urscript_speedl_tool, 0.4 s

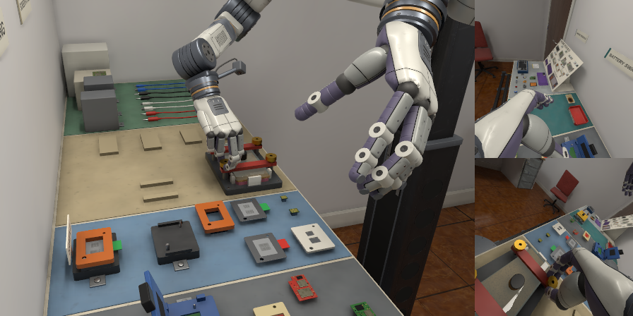R -13 422 806, 0 100 0, 55 0 -84, 15, tips 13 30 124, 23 60 125, 6 62 125, -10 43 56, -22 42 51. L 97 174 382, -70 70 -14, -33 -13 94, 96, tips 15 12 123, 21 -106 124, 4 -106 125, -13 -107 122, -28 -104 102. Base. Camera 480, 1 46 89, 100 -3 0

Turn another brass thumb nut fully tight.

speedl(in_tool([-0.001, 0.000, 0.000, 0.00, 0.00, 0.89]), a=5) # right
rq_move(255) # right
set_thumb([0.000, -0.007, 0.005]) # right
set_index([0.002, 0.002, 0.001]) # right
set_middle([-0.001, 0.002, 0.003]) # right
set_ring([0.000, 0.000, 0.000]) # right
set_little([0.000, 0.000, 0.000]) # right
speedl(in_tool([0.000, 0.000, 0.000, 0.00, 0.00, 0.00]), a=5) # left
rq_move(0) # left
set_thumb([0.000, 0.000, 0.000]) # left
set_index([0.000, 0.000, 0.000]) # left
set_middle([0.000, 0.000, 0.000]) # left
set_ring([0.000, 0.000, 0.000]) # left
set_little([0.000, 0.000, 0.000]) # left
set_base([0.000, 0.000, 0.000])
